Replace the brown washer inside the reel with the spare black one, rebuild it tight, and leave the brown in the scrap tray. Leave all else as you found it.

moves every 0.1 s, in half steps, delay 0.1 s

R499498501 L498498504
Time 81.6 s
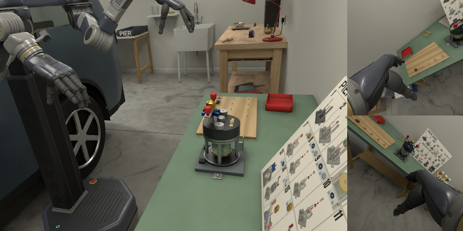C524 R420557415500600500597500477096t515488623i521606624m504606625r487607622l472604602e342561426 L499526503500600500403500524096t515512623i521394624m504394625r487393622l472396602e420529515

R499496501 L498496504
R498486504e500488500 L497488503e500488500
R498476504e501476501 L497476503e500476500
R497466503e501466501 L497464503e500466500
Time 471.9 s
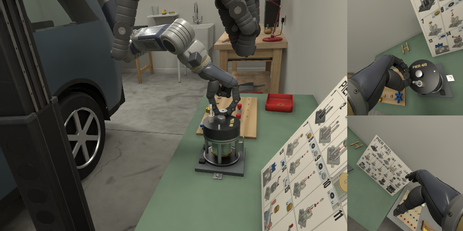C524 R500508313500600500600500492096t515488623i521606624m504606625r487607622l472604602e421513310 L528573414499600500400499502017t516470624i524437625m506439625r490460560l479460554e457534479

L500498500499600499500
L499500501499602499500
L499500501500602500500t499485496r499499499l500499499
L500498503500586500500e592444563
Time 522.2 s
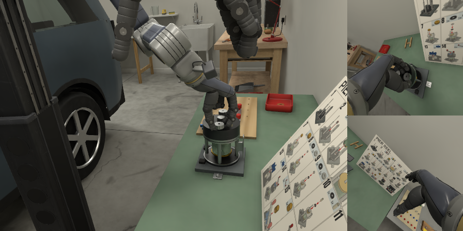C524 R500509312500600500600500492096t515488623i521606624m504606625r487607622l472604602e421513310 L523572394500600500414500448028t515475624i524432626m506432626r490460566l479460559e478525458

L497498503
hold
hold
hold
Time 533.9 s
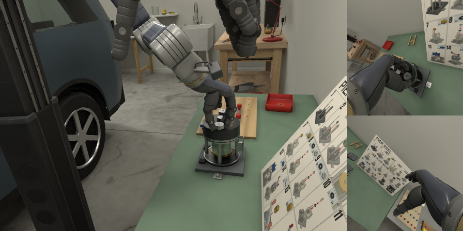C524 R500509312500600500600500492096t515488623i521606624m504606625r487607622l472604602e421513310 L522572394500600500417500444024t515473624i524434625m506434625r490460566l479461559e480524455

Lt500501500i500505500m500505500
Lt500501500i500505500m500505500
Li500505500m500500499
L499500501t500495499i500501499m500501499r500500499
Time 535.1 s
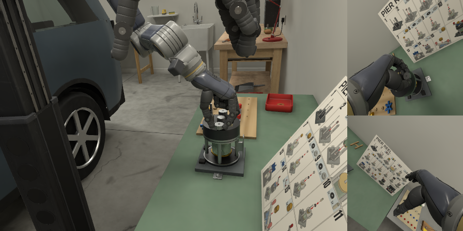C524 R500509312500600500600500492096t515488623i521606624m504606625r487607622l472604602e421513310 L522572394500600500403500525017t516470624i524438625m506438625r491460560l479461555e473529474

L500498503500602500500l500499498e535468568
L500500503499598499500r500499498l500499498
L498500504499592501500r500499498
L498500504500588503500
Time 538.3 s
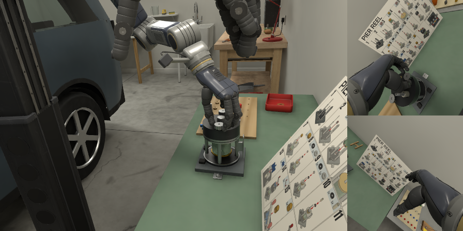C524 R500509312500600500600500492096t515488623i521606624m504606625r487607622l472604602e421513310 L522572394500600499421500561027t515474624i524433625m506432625r490459563l478460555e475525486

L498504504503394500500i500499500r500500502
L498502504503394500500e531490415
L498500504503394500500r500501501l500500502
L500500503501394499500r500501501
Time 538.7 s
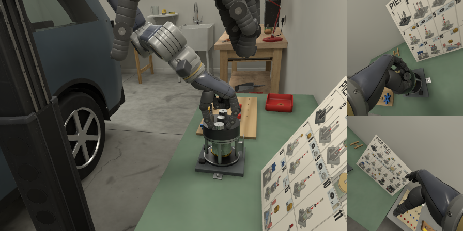C524 R500509312500600500600500492096t515488623i521606624m504606625r487607622l472604602e421513310 L523572394500600499401500487028t515474624i524432625m506432625r490459565l479461558e474528470

L496500501501422499500
L493498501501464501500
hold
hold
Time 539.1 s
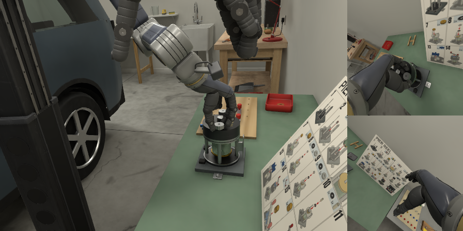C524 R500509312500600500600500492096t515488623i521606624m504606625r487607622l472604602e421513310 L522572394500600500417500444028t515475624i524432625m506432625r490460566l479461560e478524455

hold
hold
Lt500496500i500504500m500505500
hold
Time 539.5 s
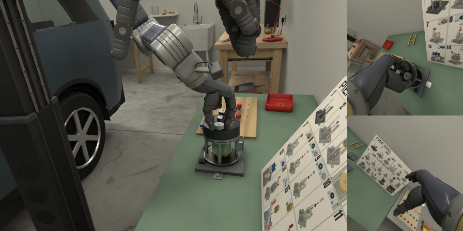C524 R500509312500600500600500492096t515488623i521606624m504606625r487607622l472604602e421513310 L522572394500600500417500444028t515475624i524432625m506432625r490460566l479461560e478524455

L499498501t500496500i500505500m500505500
Lt500497500i500505500m500505500
Lt500501500i500505500m500501500
Li500505500m500500499
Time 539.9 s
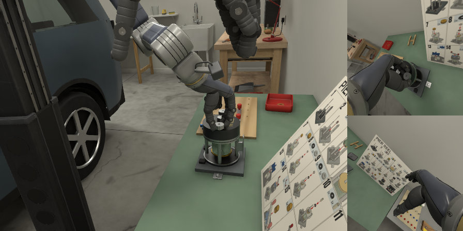C524 R500509312500600500600500492096t515488623i521606624m504606625r487607622l472604602e421513310 L522572394500600500417500444019t515472624i524438625m506437626r490460566l479461560e478524455

Lt500497500i499501500m500503499
L499500501t501490498i499502499m500506498r500500498l500499498
Lt501489497i499504498m500506498r500500497l501500497
Ll501499497
L497500503499508499500t500490498i499505499m500507498r500500497l501499497
L497500503499542499500r500500497e497510541
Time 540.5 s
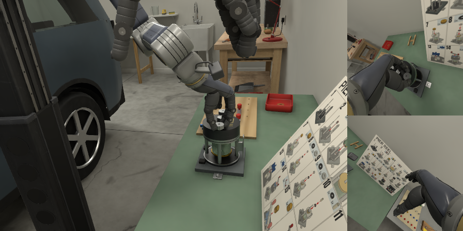C524 R500509312500600500600500492096t515488623i521606624m504606625r487607622l472604602e421513310 L522572394500600500417500444017t515471624i524439625m506438625r490460564l479461557e479524455

L498498504500576500500l500500498
L497500503500590500500t500489497i499505498r500500497l500500498
L497500503500592500500t500487496l500500498
L497500503500592500500t500485496i499506498m499507497r500499497l500499498e471510572
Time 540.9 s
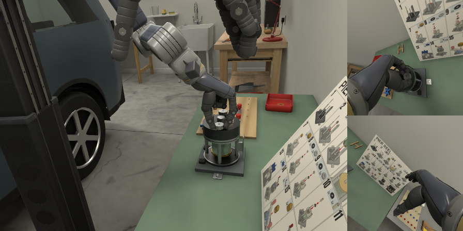C524 R500509312500600500600500492096t515488623i521606624m504606625r487607622l472604602e421513310 L523572394500600500401500488017t516471625i523440625m506439626r490460560l479460554e475528467

L497500503500592500500m499508497l500499498
L499500501499594499500i499507498r500499498e505488563
L500500503497594500500t499486496r500499498l500499499
L498500504499592501500l500499499
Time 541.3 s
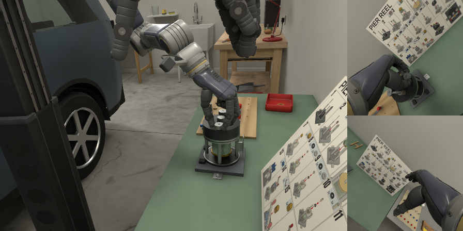C524 R500509312500600500600500492096t515488623i521606624m504606625r487607622l472604602e421513310 L522572394500600501416500555017t516471624i523439625m506439626r490459557l478459552e472528482

L498500504500592500500
L498500504500588500500r499498499
L498500504501582501500
L500498503499552501500
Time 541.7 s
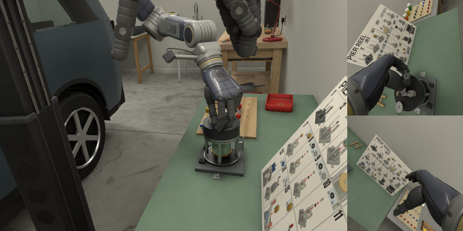C524 R500509312500600500600500492096t515488623i521606624m504606625r487607622l472604602e421513310 L522572394500600500477500597016t516470624i524439625m506439626r490457556l478458551e489513491

L500498503499520501500t497486496
hold
hold
L500500503500498500500t497489496i499505498m500506497
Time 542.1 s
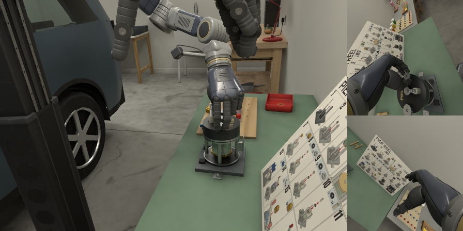C524 R500509312500600500600500492096t515488623i521606624m504606625r487607622l472604602e421513310 L522572394500600500493500600017t517471624i524439625m506439626r490457556l478458551e491512490

L500500503500490500500t499496499i500502499m500502499
L498500504500464500500t500501500i500499500m500499500
L498500504500436500500t500502500i500498500m500498500
L497500503500420500500t500503500i500497500m500497500
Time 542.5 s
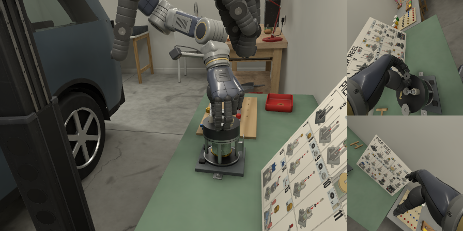C524 R500509312500600500600500492096t515488623i521606624m504606625r487607622l472604602e421513310 L522572394500600500480500598018t517472624i524438625m506438626r490457556l478458551e489514491

L499498501500410500500t500504500i500496500m500497500
L500498500501404499500t500502500i500494500m500494499r500501502l500500502e435556449
L499498501501398499500t499501500i500496500m500496499r500502506l501502505
L499498501501392499500i500498500r500502504l501503505e481524425
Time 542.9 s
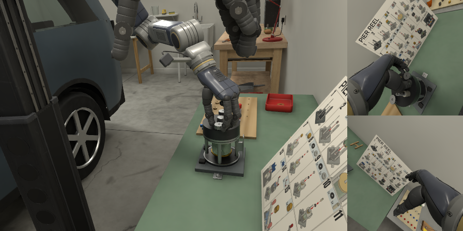C524 R500509312500600500600500492096t515488623i521606624m504606625r487607622l472604602e421513310 L522572394499600500425499566027t516475624i524433625m506434626r490457556l478458551e475526485

L499500501501390499500m501500500r501503504l501502505
L499500501501390499500r500502504l500500503e534488410
L499500501501390499500l500500503
L499496501501398499500r500500502
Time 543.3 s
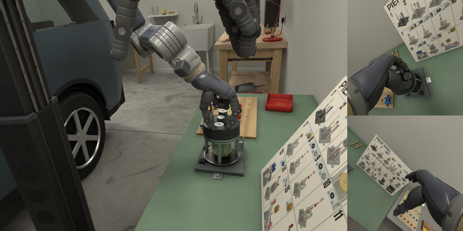C524 R500509312500600500600500492096t515488623i521606624m504606625r487607622l472604602e421513310 L522573394499600500400499491029t516475624i524431625m506431625r490461562l479461557e475528468

L494496500500436500500r500499502
L494498500500476500500
hold
hold
